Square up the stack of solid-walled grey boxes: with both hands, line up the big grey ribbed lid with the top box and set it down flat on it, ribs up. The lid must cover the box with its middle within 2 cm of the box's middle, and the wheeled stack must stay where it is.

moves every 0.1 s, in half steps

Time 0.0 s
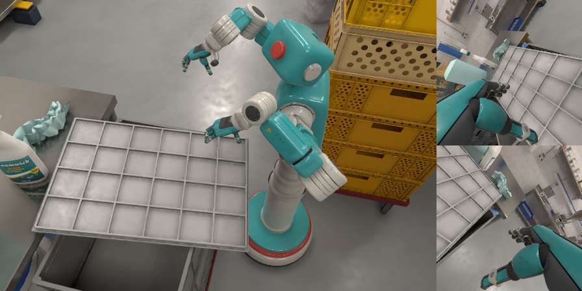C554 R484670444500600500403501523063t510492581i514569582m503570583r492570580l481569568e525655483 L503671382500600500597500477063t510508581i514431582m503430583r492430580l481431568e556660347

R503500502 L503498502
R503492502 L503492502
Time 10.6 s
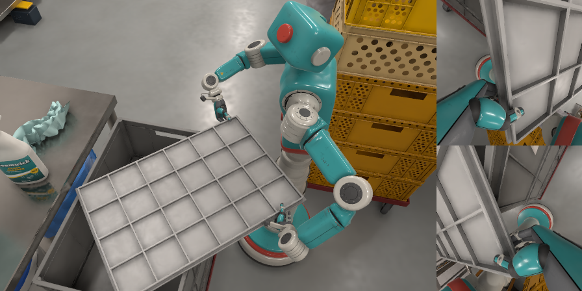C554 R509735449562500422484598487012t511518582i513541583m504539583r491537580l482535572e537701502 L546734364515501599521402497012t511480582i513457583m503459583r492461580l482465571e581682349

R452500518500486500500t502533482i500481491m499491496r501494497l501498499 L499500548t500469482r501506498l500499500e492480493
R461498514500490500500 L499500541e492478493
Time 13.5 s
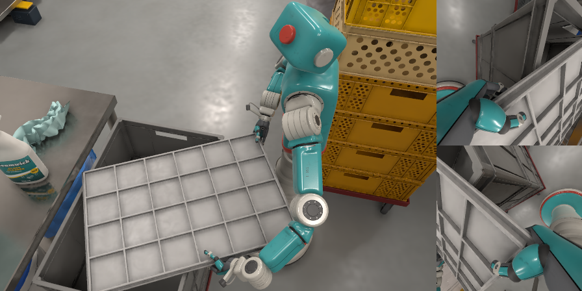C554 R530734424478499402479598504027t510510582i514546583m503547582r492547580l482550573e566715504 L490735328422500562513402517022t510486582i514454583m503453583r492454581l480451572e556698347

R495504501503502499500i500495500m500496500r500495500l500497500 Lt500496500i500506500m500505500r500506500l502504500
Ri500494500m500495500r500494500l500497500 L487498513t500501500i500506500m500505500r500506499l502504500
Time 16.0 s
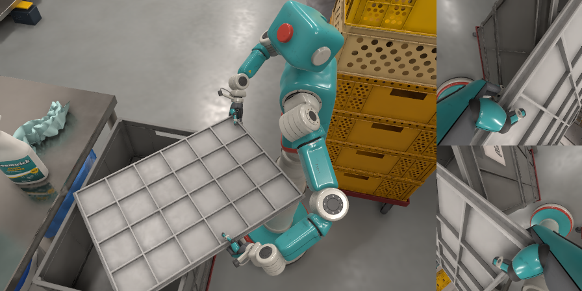C554 R511734445507501400480598500012t510515582i514538583m502536582r491534580l482533572e551698514 L503734342434501575516402515012t512483582i514460583m505461583r491464581l481466572e570697349

R426496535497480501500 L514498543502514501500t500469483m499511494
R434498528499482502500 L510500538500512500500
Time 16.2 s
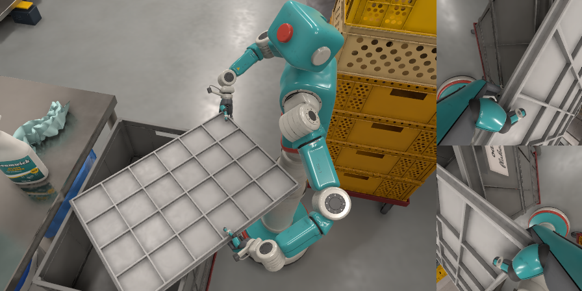C554 R504734449514501401480598498012t510515581i514538583m502536582r491534580l482533572e546698511 L504734346437500578517402513012t513483582i514460583m505461583r491464581l481466572e572697350

R446498519499486502500t502531485r501495498l501499499 L507502532
R463496511499490502500 L504502524500506500500
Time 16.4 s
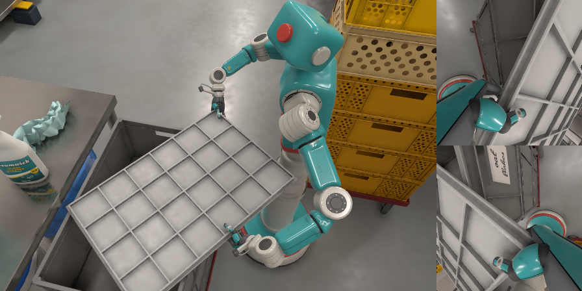C554 R498735452520501402480598497012t510515581i514538583m502536582r491534580l482533572e542699508 L505734349438500579516402513012t513483582i514460583m506461583r491464581l481466572e573697350

R482496503497496501500 Lt498469483m497512493
R494496499
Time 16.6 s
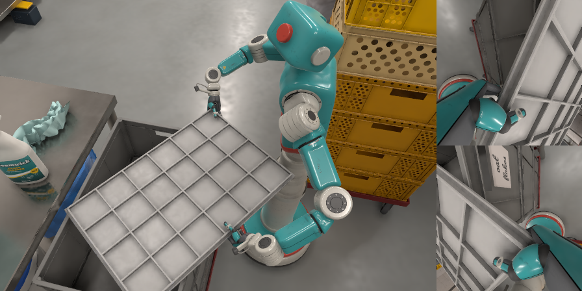C554 R496735452522501402480598496012t510515581i514538583m502536582r491534580l482533572e540699506 L505735350439500579516402513012t513483582i514460583m506461583r491464581l481466572e573697351

hold
R501494498
Rt501526490i499483492m501492496 Lt498474489i499519492m498510495r501506498
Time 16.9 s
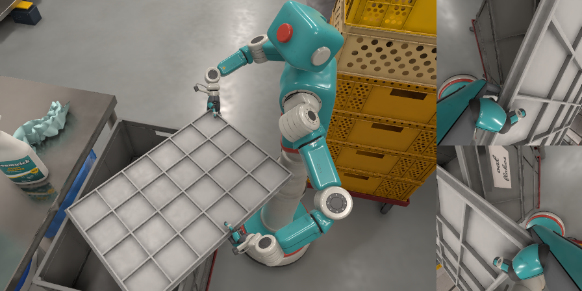C554 R496735452522501402480598496012t510515581i514538583m502536582r491534580l482533572e540699506 L505735350439500579517402513012t512483582i514460583m506461583r491464581l481466572e573697351

Rt500511498i500493498m501497499r501498499l501500500 Lt498489497i500507497m499504498r501502499l500501500
Rt500499500i500501500m500501500r500501500l500501500 Lt500501500i500499500m500499500r500499500l500499500
Rt500497500i500503500m500503500r500503500l499503500 Lt500503500i500497500m501497500r500497500l500497500
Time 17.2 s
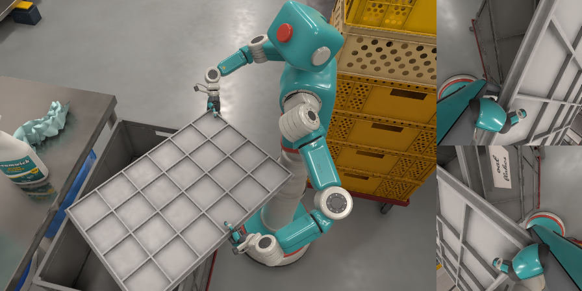C554 R496735452522501402480598496014t509514582i514539584m502537583r491535580l482533572e540699506 L505735350439500579517402513014t513484582i514459583m505460583r491463581l481466572e573697351

Rt500496499i500505499m500505499r500505500l499504500 Lt500505500i500496500m501495500r500495500l500495500
R502496501t500489499i500516498m499516499r499519500l500517501 L504496505t499512500i500486499m501486499r500481499l501480500
